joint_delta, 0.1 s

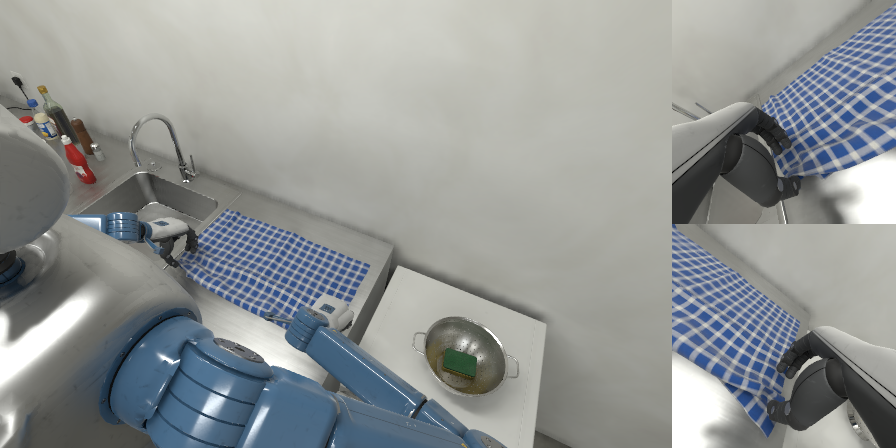R joints 28 56 -76 133 2 -76 82, 480 -189 119, 2 1 -100, 100 0 2, 52, tips 21 29 177, 33 103 178, 9 103 178, -14 57 94, -30 55 85. L joints -8 68 -30 126 15 -53 62, 508 380 114, 1 -1 -100, -100 -1 -1, 52, tips 21 -30 176, 34 -103 178, 9 -103 177, -14 -57 94, -30 -55 85. Torso joints 636. Camera -10 -437 1149, 63 29 -72, 45 -89 3

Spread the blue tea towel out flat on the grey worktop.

R524511503522532499474495t500506499i500497499m500498499r500500498l500500499 L512529502519536510478495t501494500i500502500m500502500r500500498l501499499 T499
